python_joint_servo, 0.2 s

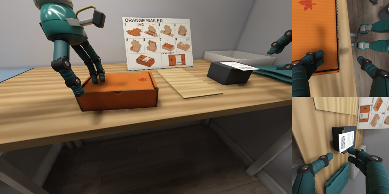R joints 117 108 -123 122 -145 25 -112, 526 -408 929, 75 7 -66, 64 14 75, 35, tips 0 -26 145, 12 25 147, -12 26 146. L joints 82 62 -57 109 -83 86 -114, 430 137 891, -15 -22 -96, -99 -2 16, 83, tips 0 51 145, 12 -49 146, -12 -49 146. Torso joints 437. Base. Head 0 32. Camera 193 0 997, 85 0 -53, 0 -100 0
right.servo_j([2.039, 1.881, -2.140, 2.137, -2.526, 0.444, -1.955])
right.gripper.move(0.035)
right.move_thumb(0.000, -0.026, 0.145)
right.move_index(0.012, 0.025, 0.147)
right.move_middle(-0.012, 0.026, 0.146)
left.servo_j([1.427, 1.078, -1.003, 1.907, -1.440, 1.502, -1.988])
left.gripper.move(0.083)
left.move_thumb(0.000, 0.051, 0.145)
left.move_index(0.012, -0.049, 0.146)
left.move_middle(-0.012, -0.049, 0.146)
torso.move(0.437)
base.move(0.000, 0.000, 0.000)
head.move(-0.001, 0.557)

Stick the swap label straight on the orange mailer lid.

right.servo_j([1.887, 1.764, -2.049, 2.056, -2.687, 0.424, -1.762])
right.gripper.move(0.027)
right.move_thumb(0.000, -0.022, 0.145)
right.move_index(0.012, 0.020, 0.147)
right.move_middle(-0.012, 0.021, 0.146)
left.servo_j([1.429, 1.079, -1.001, 1.906, -1.437, 1.504, -1.988])
left.gripper.move(0.085)
left.move_thumb(0.000, 0.051, 0.146)
left.move_middle(-0.012, -0.053, 0.146)
torso.move(0.436)
